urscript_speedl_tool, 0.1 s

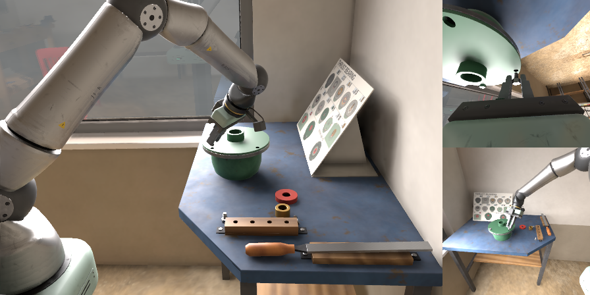R -42 411 970, -48 81 33, -58 0 -82, 18. Camera 553, -2 41 91, 100 5 0

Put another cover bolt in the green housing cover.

speedl(in_tool([0.023, 0.004, 0.029, 0.00, 0.00, 0.00]), a=5)
rq_move(226)
